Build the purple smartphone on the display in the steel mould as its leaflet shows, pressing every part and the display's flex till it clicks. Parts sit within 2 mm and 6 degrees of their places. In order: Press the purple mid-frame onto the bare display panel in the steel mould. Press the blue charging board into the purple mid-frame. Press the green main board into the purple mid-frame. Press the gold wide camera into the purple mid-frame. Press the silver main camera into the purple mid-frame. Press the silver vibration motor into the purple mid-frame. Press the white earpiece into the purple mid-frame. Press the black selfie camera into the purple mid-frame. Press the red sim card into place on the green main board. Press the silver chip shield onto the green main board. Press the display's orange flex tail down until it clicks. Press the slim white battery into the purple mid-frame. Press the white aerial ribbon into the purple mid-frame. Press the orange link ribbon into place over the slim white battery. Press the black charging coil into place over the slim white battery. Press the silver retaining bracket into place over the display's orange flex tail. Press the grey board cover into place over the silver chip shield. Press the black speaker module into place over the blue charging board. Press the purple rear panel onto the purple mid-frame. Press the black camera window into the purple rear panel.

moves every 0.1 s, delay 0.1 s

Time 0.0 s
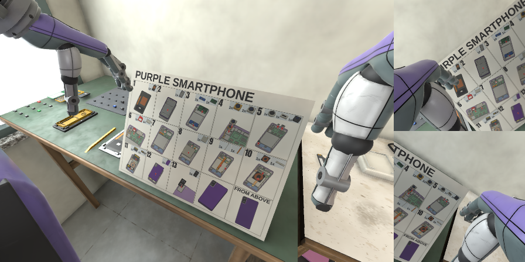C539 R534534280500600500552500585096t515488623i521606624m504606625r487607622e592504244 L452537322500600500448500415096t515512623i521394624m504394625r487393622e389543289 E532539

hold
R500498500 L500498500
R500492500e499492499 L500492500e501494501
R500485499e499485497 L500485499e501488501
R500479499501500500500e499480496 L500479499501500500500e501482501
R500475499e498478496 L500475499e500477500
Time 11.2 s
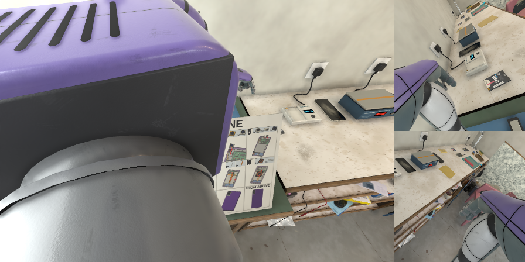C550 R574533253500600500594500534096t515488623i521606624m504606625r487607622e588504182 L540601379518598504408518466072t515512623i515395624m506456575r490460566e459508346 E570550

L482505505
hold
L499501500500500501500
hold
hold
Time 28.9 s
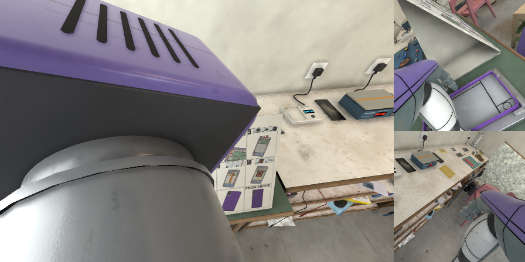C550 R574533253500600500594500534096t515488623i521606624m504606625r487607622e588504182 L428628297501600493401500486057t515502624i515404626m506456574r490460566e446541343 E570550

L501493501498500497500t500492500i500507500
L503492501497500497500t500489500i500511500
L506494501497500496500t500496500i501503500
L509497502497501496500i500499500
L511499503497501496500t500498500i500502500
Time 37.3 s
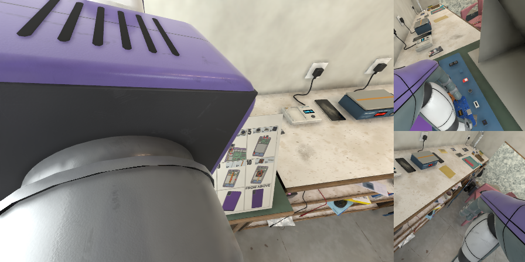C550 R574533254500600500594500534096t515488623i521606624m504606625r487607622e588504182 L484617342507597475401503486023t515480625i515427626m506456569r490459562e465500345 E570550

L462501481
L463501481
L462500481
L462500481499500499500
L462501481
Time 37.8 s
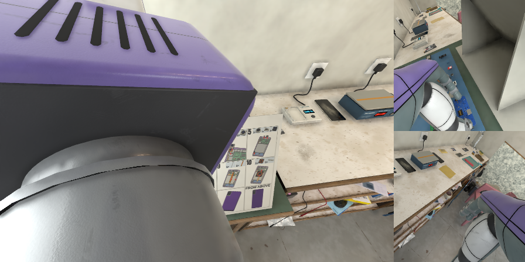C550 R574533254500600500594500534096t515488623i521606624m504606625r487607622e588505182 L463616331508597476401504487023t515480625i515426626m506456569r490459562e461505345 E570550

L462501480500501500500
L464500480500501500500
L467500476
L471501471500500499500
L477501467
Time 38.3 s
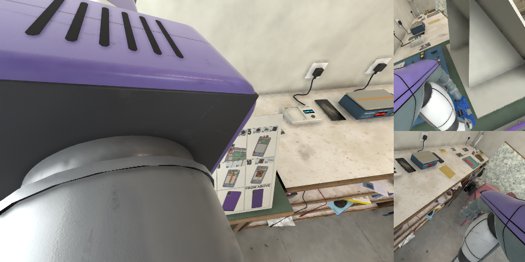C550 R574533254500600500594500534096t515488623i521606624m504606625r487607622e588505182 L443616319509596475401506487023t515480625i515426626m506456569r490459562e456516347 E570550

L481500463
L488500460
L492501458500500499500
L494502458
L495505461
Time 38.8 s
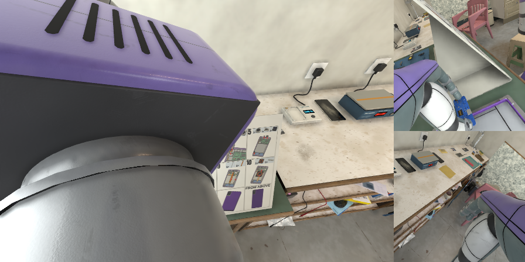C550 R574533253500600500594500534096t515488623i521606624m504606625r487607622e588504182 L434617299511596476401508487023t515480625i515426626m506456569r490459562e450531345 E570550

L496512464499501500500
L496519471
L498518484
L500514495500500500500
L501508501
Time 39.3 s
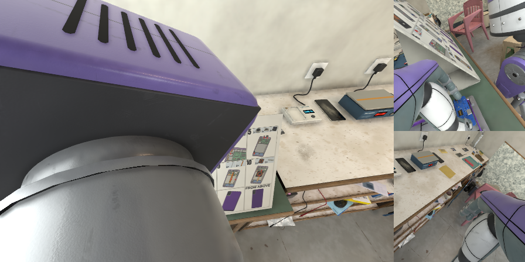C550 R574533253500600500594500534096t515488623i521606624m504606625r487607622e588504182 L432624282511596475401508488023t515480625i515426626m506456569r490459562e444546341 E570550

hold
L500500500
hold
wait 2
L499502500
L499503500
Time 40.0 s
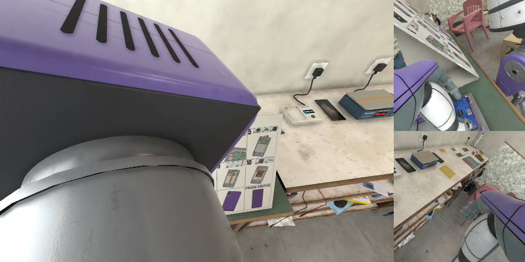C550 R574533254500600500594500534096t515488623i521606624m504606625r487607622e588504182 L432626282511596475401508488023t515480625i515426626m506456569r490459562e444547340 E570550

L500503500
L500503501
Lt500498499i500502499m500500501r500500501
Lt500501500i500500499m500500502r500501503
Lt500502500i500498500r500501504
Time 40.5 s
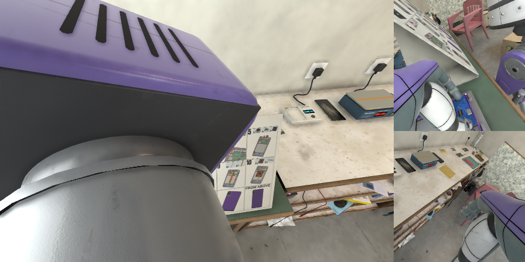C550 R574533254500600500594500534096t515488623i521606624m504606625r487607622e588504182 L432627282511596475401508488023t515480624i515426625m506457570r490459562e444548340 E570550

Lt500502500m500500502
Lt500503500m500500502r500500502
Li500498500m500500502
Lt500503500m500500502
Lt500503500i500497500m500500502
Lt500503500
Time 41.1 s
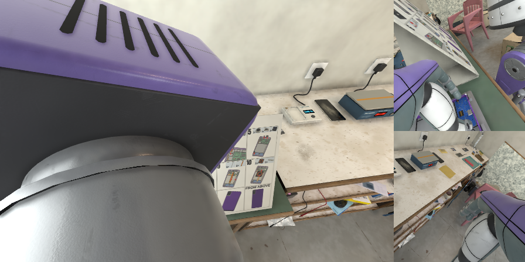C550 R574533254500600500594500534096t515488623i521606624m504606625r487607622e588504182 L432627282511596475401508488025t515481624i515426625m506457573r490460566e444548340 E570550

L500499500500500499500t500504500i500497500
L502497500500500497500
L505496500501499496500t500502500i500499500
L507498500501499495500t500499500i500501500
L507500500501499495500t500498500
L505502501
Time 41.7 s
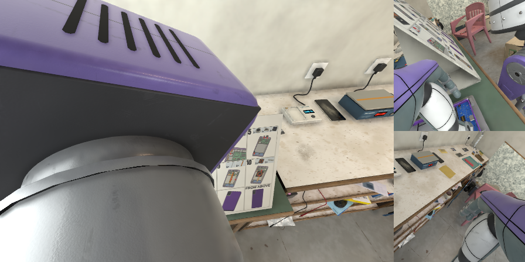C550 R574533253500600500594500534096t515488623i521606624m504606625r487607622e588504182 L434626282517596476402514487029t515484624i515423625m506457574r490460566e443548340 E570550

L502503500
hold
L500502500
hold
L500502500500500499500
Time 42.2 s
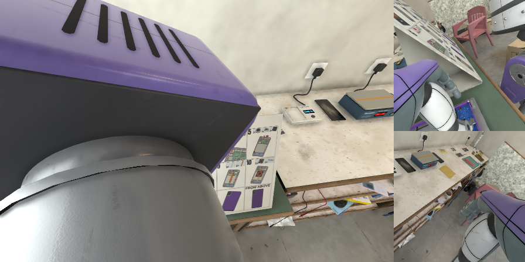C550 R574533253500600500594500534096t515488623i521606624m504606625r487607622e588504182 L435626283519595477402516486027t515482624i515424625m506457574r490460566e443549339 E570550

hold
hold
L501491501500500500500
L502481504t500497500i500504500m500500499r500500499
L503477518499500501500m500500497r500500497
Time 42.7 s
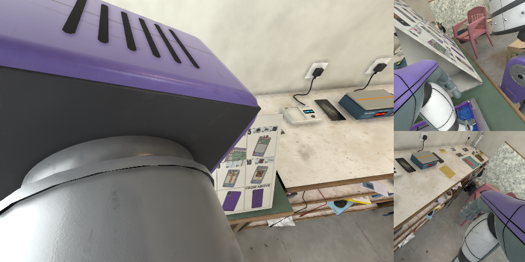C550 R574533254500600500594500534096t515488623i521606624m504606625r487607622e588504182 L435625283519595477402516487027t515482624i515424625m506457574r490460566e443548340 E570550

L506480534499500502500
L509488543500500503500t500501500i500498500m500500501r500500501
L512496546500500503500t500502500
L516499546
L519499546500500502500
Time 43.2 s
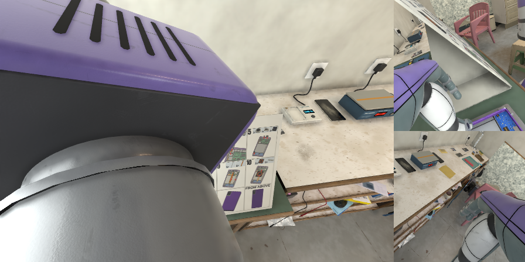C550 R574533254500600500594500534096t515488623i521606624m504606625r487607622e588504182 L439617301515596476402512487024t515481624i515426625m506457573r490460565e451529346 E570550

L522500545500500503500
L524500543500499503500
L525499543500499503500
L525499544500500502500
L524500543500500502500
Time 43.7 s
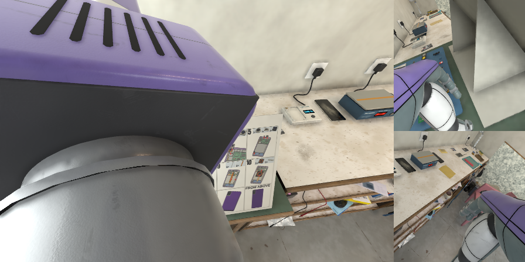C550 R574533254500600500594500534096t515488623i521606624m504606625r487607622e588504182 L451617325510596475401507486026t515481624i515425625m506457574r490460566e458512346 E570550

L524503543500500503500
L522510539500500503500
L519516533500500502500
L512517520
L504515506501500501500
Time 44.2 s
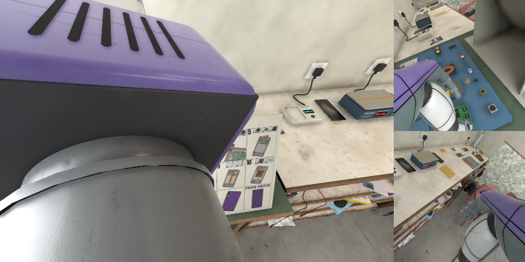C550 R574533254500600500594500534096t515488623i521606624m504606625r487607622e588504182 L463621347505596474401502487026t515481624i515425625m506457574r490460566e461509347 E570550

L500509500
hold
hold
hold
L499502500
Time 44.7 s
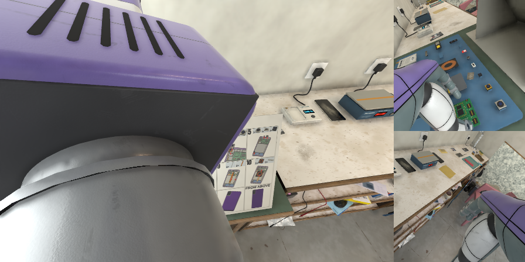C550 R574533254500600500594500534096t515488623i521606624m504606625r487607622e588504182 L464625349504597475401501487026t515481624i515425625m506457574r490460566e460512347 E570550

L499505500500499500500
L499506500
L500505500
L500504500
L500503500
